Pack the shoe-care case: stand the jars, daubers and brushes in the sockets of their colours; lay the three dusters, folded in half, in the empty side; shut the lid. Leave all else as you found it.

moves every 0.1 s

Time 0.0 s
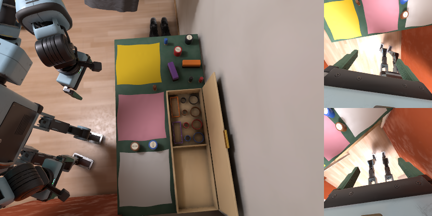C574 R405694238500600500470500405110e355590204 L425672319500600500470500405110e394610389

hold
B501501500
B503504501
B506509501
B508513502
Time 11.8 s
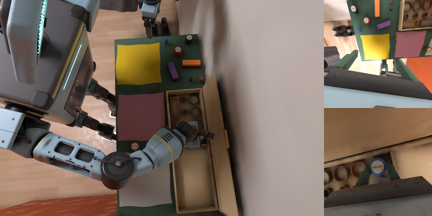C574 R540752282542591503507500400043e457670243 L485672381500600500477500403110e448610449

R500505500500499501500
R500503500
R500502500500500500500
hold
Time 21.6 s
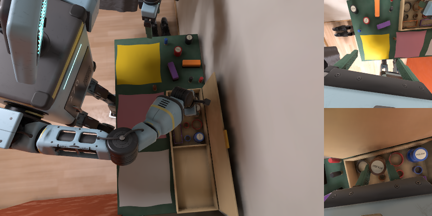C574 R536743315542591503507500400043e462665261 L485672381500600500477500403110e448610449

R504519500
R502513500
R501508500
R501503500
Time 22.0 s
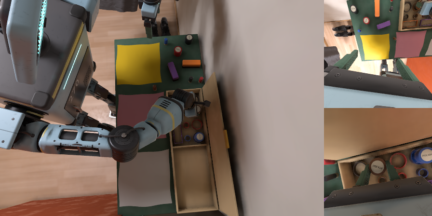C574 R537748315542591503507500400043e462669264 L485672381500600500477500403110e448610449

hold
hold
R500502501
R500503501
R500506501
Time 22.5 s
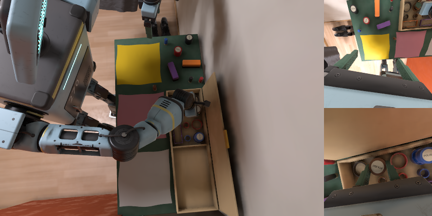C574 R537749316542591503507500400043e462670265 L485672381500600500477500403110e448610449

R500508500
R500509500
R500509500
R500508500
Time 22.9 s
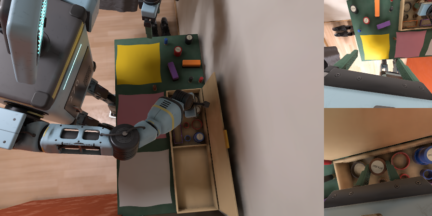C574 R537753316542591503507500400043e462672266 L485672381500600500477500403110e448610449

R500505500
R500502500
hold
hold
R500501500500500500510
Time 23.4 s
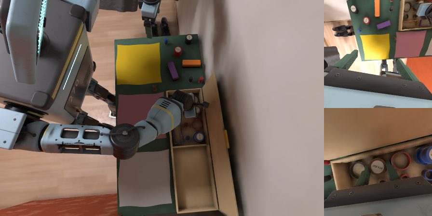C574 R537754316543590503507500400043e462673266 L485672381500600500477500403110e448610449

R500501500500500500507
hold
R500500500
hold
hold
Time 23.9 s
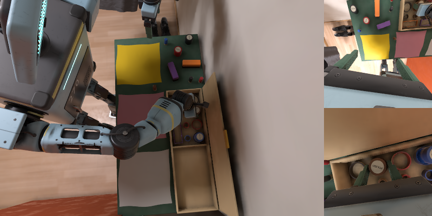C574 R537754316543590503507500400050e462673266 L485672381500600500477500403110e448610449

R500497500
R500493500
R500487500
R499483499500501501500
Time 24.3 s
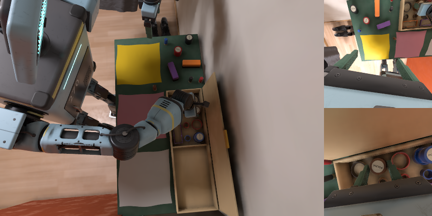C574 R537751316543590503507500400050e462671265 L485672381500600500477500403110e448610449

R496478498
R492476497
R485475496
R479475494
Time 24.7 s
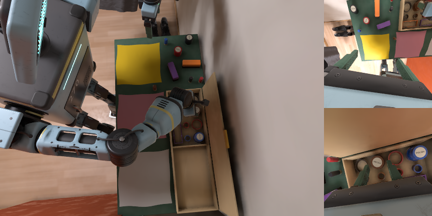C574 R534741315542591503506500400050e462663259 L485672381500600500477500403110e448610449

R474477492501502501500e496474477
R469481490501505502500
R463487486500508504500
R459491484501510505500
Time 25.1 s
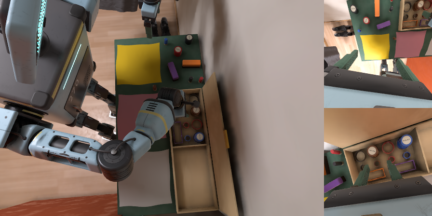C574 R518732309539592500498501400050e459652246 L485672381500600500477500403110e448610449

R457493484501512506500
R456493484501513506500
R455494483500513506500
R455494483500513506500
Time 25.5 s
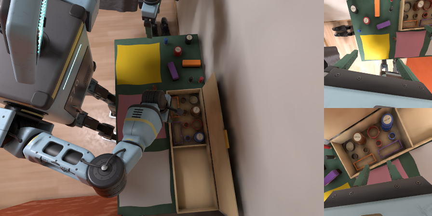C574 R501729303532594495481501402050e456648239 L485672381500600500477500403110e448610449

R457495484501512505500
R461495486501511505500e491491485
R471497489500509504500
R482498493500506503500
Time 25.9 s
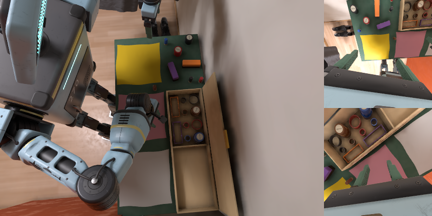C574 R485727297526596491466501406050e452644233 L485672381500600500477500403110e448610449

R491500497
hold
hold
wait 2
L501500501
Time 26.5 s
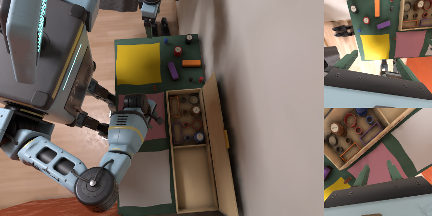C574 R483727296524597491464500407050e451644232 L485672381500600500477500403110e448610449

L502500502500499499500
L504500505500498499500
L506500508499497498500
L508500511499496498500e493501505
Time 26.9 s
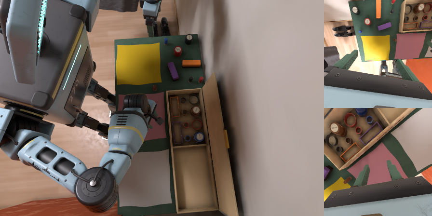C574 R483727296524597491464500407050e451644232 L487672383502600499480500402110e448612451

L509501513499495497500e491500506
L511501515499494496500e490502508
L512501518499493496500e490504509
R500500500 L514502522499493496500e489506510
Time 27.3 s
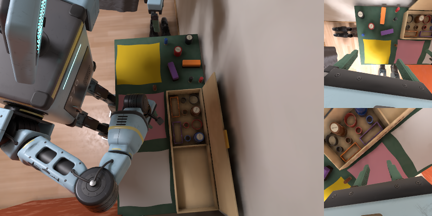C574 R483727296524597491464500407050e451644232 L491672390507600498489499401110e443612454

L515501524499492495500e487507512
L514503526499491495500e487509512
L514504528498491495500e486510513
L514506530498491495500e486512514
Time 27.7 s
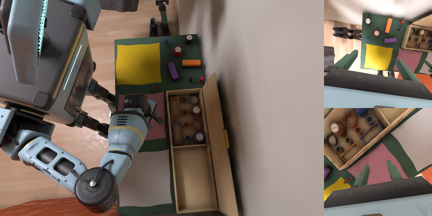C574 R483727296524597491464500407050e451644232 L498673401514599497501497400110e438617460

L514508531498491495500e486513514
L513511532498491496500e487515513
L512512532498491496500e487517513
L512515532498491496500e488519513
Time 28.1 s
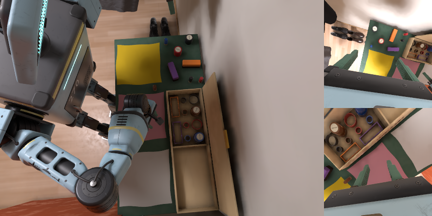C574 R483727296524597491464500407050e451644232 L504678415521598496515492401110e432623466

L511517531498491496500e489520513
L510520529498492496500
L510523526498493496500
L510527523498494497500e495524509
